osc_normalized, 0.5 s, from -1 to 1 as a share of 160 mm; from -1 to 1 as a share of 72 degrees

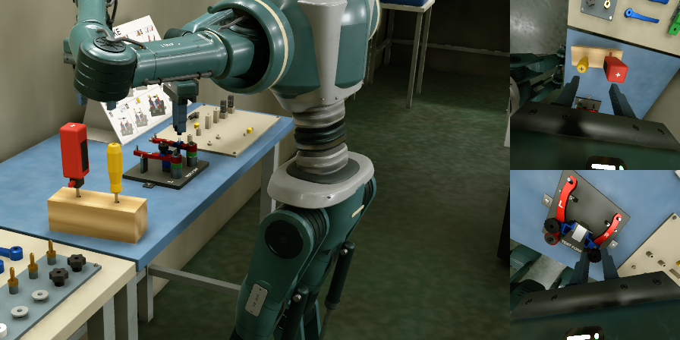R 381 -37 104, -1 0 -100, 83 -56 -1, 23. L 312 330 274, 0 0 -100, 99 17 0, 56. Base. Camera -663 1384 734, 46 -80 -39, -86 -52 4

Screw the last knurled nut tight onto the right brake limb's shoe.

[-0.002, 0.000, -0.037, -0.006, -0.008, 0.000, 1.00, 0.000, 0.000, 0.000, 0.000, 0.000, 0.000, -0.01, 0.000, 0.000, 0.000]
